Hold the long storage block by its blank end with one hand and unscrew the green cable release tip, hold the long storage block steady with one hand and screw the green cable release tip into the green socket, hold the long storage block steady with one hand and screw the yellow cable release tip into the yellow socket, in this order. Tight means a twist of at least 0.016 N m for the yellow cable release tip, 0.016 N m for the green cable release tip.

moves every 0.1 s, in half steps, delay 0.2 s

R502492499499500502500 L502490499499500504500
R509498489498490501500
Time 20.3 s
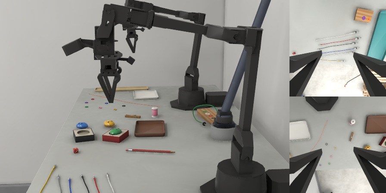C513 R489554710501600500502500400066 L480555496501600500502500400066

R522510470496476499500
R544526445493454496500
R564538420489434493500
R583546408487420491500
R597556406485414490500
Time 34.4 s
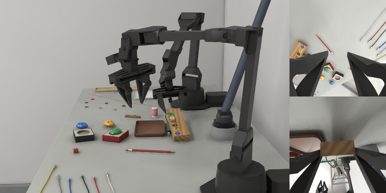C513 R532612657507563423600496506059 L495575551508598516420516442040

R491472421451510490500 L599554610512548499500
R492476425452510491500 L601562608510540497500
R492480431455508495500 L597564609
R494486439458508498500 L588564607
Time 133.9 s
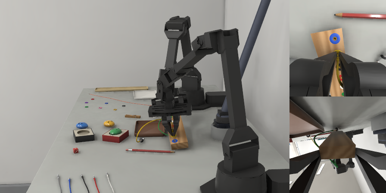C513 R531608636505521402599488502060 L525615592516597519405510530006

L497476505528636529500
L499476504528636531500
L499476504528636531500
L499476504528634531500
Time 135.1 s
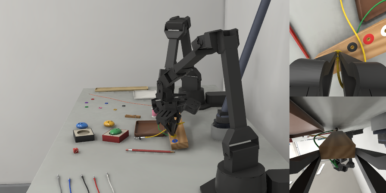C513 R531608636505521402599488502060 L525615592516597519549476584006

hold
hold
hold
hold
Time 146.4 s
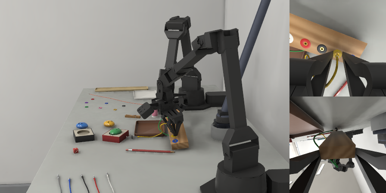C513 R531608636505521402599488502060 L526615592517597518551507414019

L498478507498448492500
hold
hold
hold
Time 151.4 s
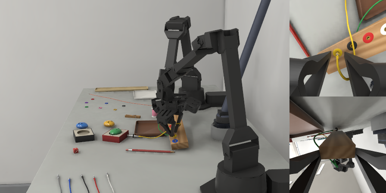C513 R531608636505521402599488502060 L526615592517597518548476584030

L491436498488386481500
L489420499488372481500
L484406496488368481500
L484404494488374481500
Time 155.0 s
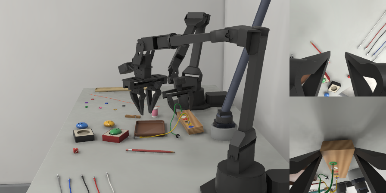C513 R544620679516589457599489513060 L501581548500600497424498435031

R532500536521478500500
R536500529
hold
hold
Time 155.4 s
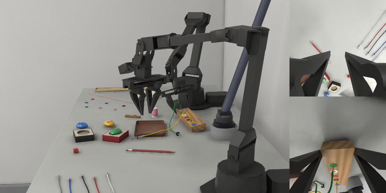C513 R546620684520594471597486521060 L501581548500600497424498435031

R509500508502496499500
hold
hold
hold
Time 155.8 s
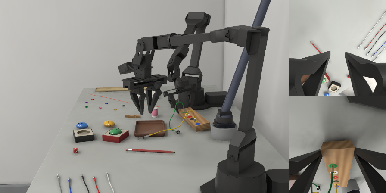C513 R547620685521594472596486523060 L501581548500600497424498435031

hold
hold
hold
hold
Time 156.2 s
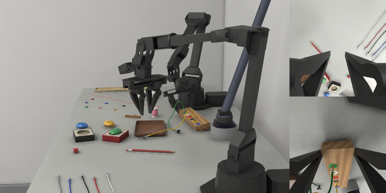C513 R547620685521594472596486523060 L501581548500600497424498435031

hold
R525502507502490501500
R543504512505484503500
R561504515507478502500
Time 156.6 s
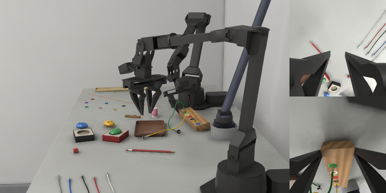C513 R547620685521594473596486524060 L501581548500600497424498435031

R565504516507478502500
R550504514
R533504511504488501500
hold
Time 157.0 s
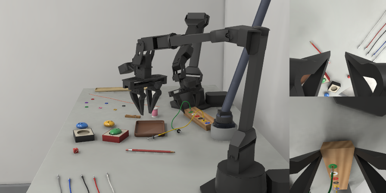C513 R555620686522595477594486532060 L501581548500600497424498435031

hold
hold
R506504507
hold
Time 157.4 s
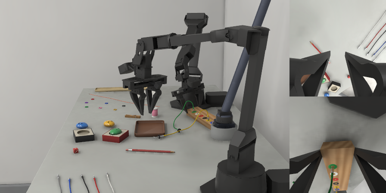C513 R557620687522595478593487534060 L501581548500600497424498435031

hold
hold
R526508509504494499500
R540512509506488498500
R541514511
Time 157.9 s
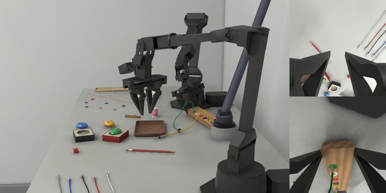C513 R557620687522595478593487534060 L501581548500600497424498435031

hold
hold
hold
R503502510504500499510
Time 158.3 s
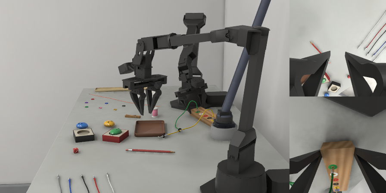C513 R561621686523595479591487538060 L501581548500600497424498435031

R498496507
R497492503
R495490497
hold
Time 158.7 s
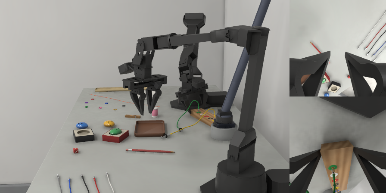C513 R561621687523595481591486538066 L501581548500600497424498435031

hold
hold
hold
hold
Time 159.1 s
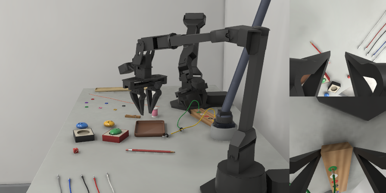C513 R561621688523596482591485538066 L501581548500600497424498435031

hold
R495482497498502501500
R492472502500502500500
R488454503501500502500
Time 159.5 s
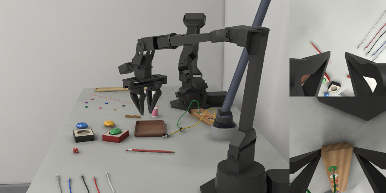C513 R561621688523596483591485538066 L501581548500600497424498435031

R485438500
R477420501
R469404501496502501500
R457390504496502501500
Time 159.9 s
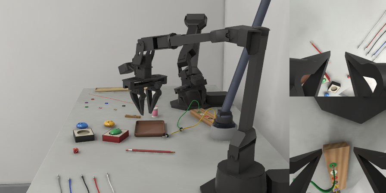C513 R560614690523596485591484538066 L501581548500600497424498435031

R447384505
R435388507499500502500
R431402506
R444428502
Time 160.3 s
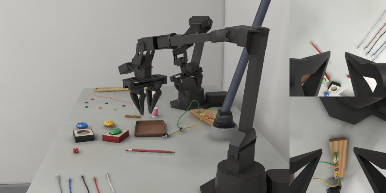C513 R554601691524596485591483538066 L501581548500600497424498435031

hold
hold
hold
hold
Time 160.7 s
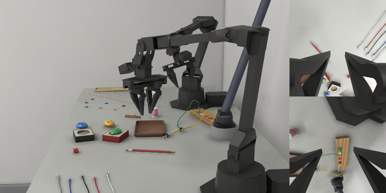C513 R547591692523596485591484538066 L501581548500600497424498435031

hold
hold
hold
hold
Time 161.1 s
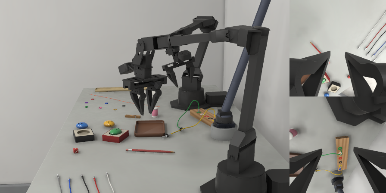C513 R547591692523596485591484537066 L501581548500600497424498435031

hold
hold
hold
hold
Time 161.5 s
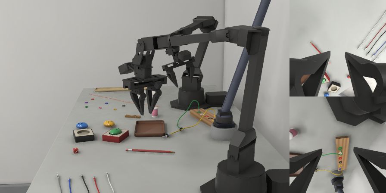C513 R547591692523596485591484537066 L501581548500600497424498435031

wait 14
R497494497
done
